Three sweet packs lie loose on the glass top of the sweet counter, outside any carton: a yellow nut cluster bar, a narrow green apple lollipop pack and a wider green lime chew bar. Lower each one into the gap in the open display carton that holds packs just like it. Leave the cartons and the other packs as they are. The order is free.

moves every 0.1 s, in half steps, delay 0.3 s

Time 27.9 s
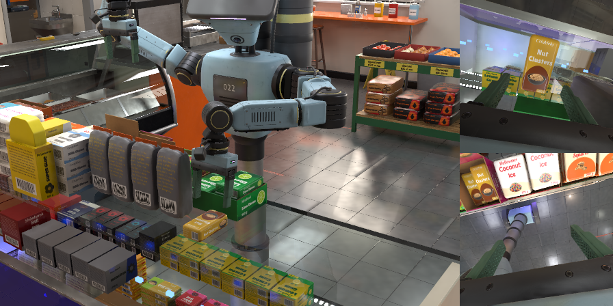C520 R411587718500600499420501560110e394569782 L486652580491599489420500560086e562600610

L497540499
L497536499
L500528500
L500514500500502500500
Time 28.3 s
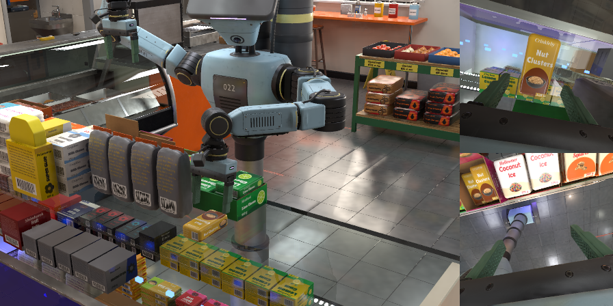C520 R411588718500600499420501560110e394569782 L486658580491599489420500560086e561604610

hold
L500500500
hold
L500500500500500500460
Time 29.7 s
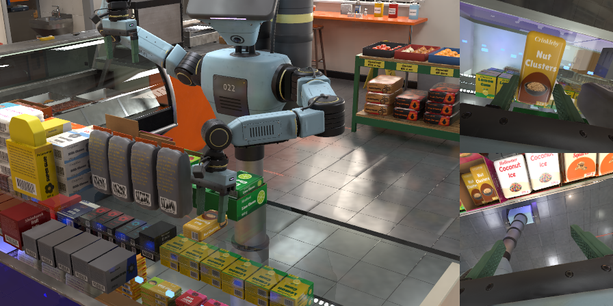C520 R411588718500600499420501560110e394569782 L486661580491599489420500561058e561605610

L525418493502498499500
L529406503
L527402516501500497500
L522404532
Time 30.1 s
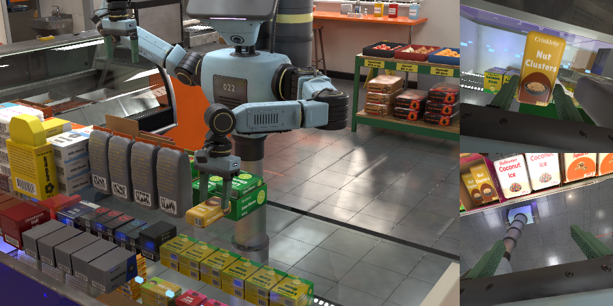C520 R411587718500600499420501560110e394569782 L490645578491599490420499560058e564599610

L514408546501500497500e512456509
L510412554503500497500e503452509
L501418563
L494428572
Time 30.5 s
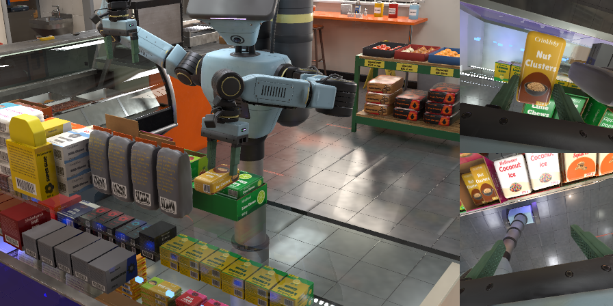C520 R411587718500600499420501560110e394569782 L495624586493599490420500560058e567591612

L484436582503500497500e485458512
L476446589e477450514
L471460591e472460512
L465470593504500499500e469456515
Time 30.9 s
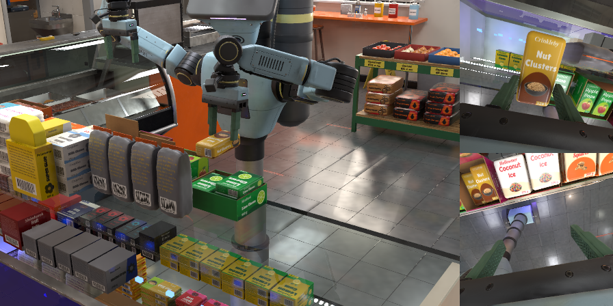C520 R411588718500600500420501560110e394569782 L493609603495600492420500560058e566581614

L459482595e462452520
L455490594504500499500e454460519
L450500594e444474516
L447508589502500499500e438482516
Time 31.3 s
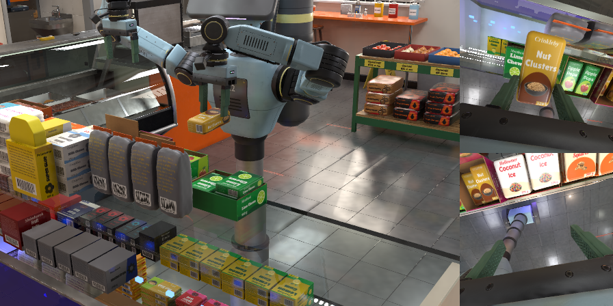C520 R411587718500600499420501560110e394569782 L486604621495600494420500560058e559571618

L443516586503500497500e431484520
L443522584e427488522
L441530578502500499500e427496522
L437538575502500499500e424502525
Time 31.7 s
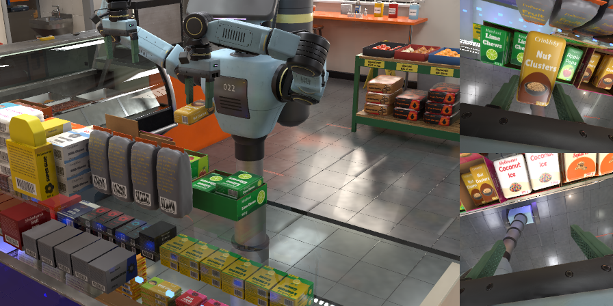C520 R411588718500600500420501560110e394569782 L472606643498600496420501560058e545566622

L436546565504500499500e425508527
L436550559
L443548548
L451544536502500499500
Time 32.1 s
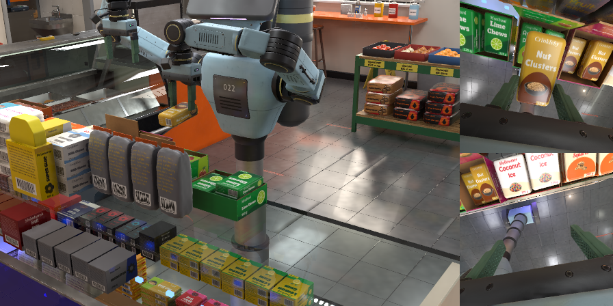C520 R411588718500600499420501560110e394569782 L460614657499600497420501560058e528566627

L464534523
L477522512
L489510504
hold
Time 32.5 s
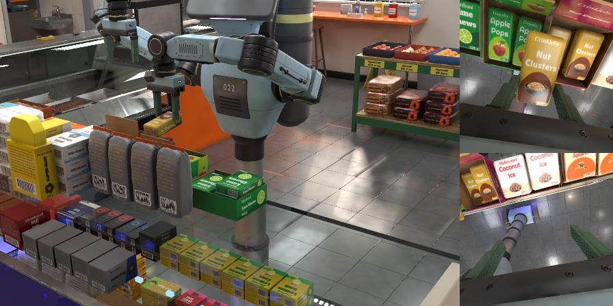C520 R411588718500600499420501560110e394569782 L448624666500600498420501560058e516571632

hold
hold
L491500499
L480502497
L468506494501500502500
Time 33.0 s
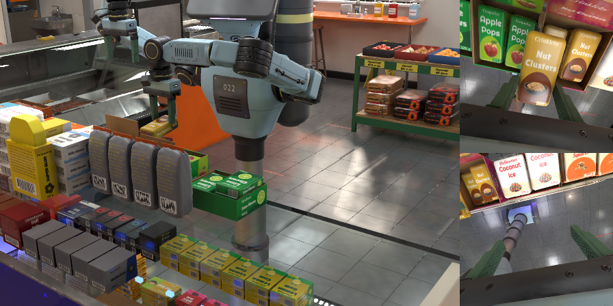C520 R411587718500600499420501560110e394569782 L448625666499600498420500560058e514571633

L462508494499502503500
L469516496
L480524498
L490532497
